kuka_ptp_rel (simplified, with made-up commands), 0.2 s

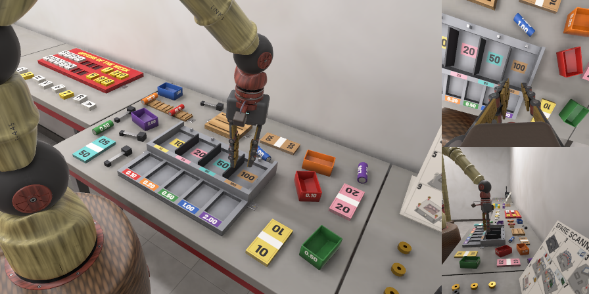R joints -2 -1 30 106 1 44 -43, 494 23 105, 1 1 -100, 71 -70 0, 29. Torso joints 187. Base. Camera 93 -507 630, 43 68 -60, 86 -51 4

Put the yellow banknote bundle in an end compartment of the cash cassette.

PTP_REL {A1 6.31, A2 -1.19, A3 0.30, A4 1.38, A5 0.14, A6 -0.23, A7 -25.52}
GRIP(65.1)
